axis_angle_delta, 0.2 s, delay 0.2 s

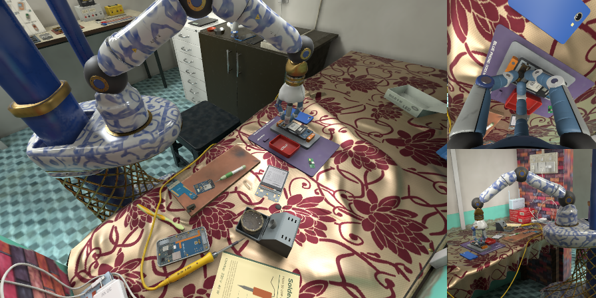R 635 24 59, 0 0 -100, 64 -77 0, 14, tips 0 -15 146, 12 7 147, -13 7 147. Base. Camera 385 -590 541, 0 71 -71, 100 -6 -6

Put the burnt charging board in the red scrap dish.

position: 0.0 -0.1 -0.9; rotation: -0.19 -0.98 -0.01 0.5; gripper: 0.2; thumb: 0.0 0.6 0.0; index: -0.6 -0.4 0.0; middle: 0.6 -0.4 0.0
base: 0.0 0.0 0.0
